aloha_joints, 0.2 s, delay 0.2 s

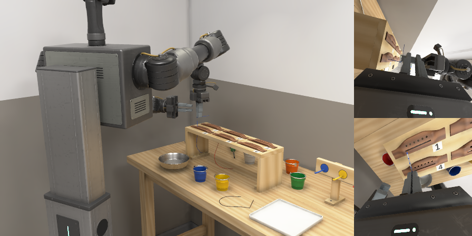R joints 102 9 -120 71 -67 21 6, 614 -138 234, -2 0 -100, -55 -83 1, 1. L joints 62 16 -86 61 0 38 -28, 648 -71 254, 14 -99 0, 0 0 100, 12. Torso joints 843. Base. Camera -1047 -924 726, 85 46 -27, 48 -88 -2
[1.074, 0.274, -1.498, 1.064, -0.005, 0.656, -0.483, 0.11, 1.775, 0.150, -2.089, 1.232, -1.174, 0.365, 0.111, 0.01, 0.843, 0.000, 0.000, 0.000]

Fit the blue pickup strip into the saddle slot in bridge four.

[1.091, 0.305, -1.490, 1.114, -0.016, 0.637, -0.468, 0.11, 1.715, 0.210, -1.988, 1.267, -1.219, 0.273, 0.701, 0.02, 0.839, 0.000, 0.000, 0.000]
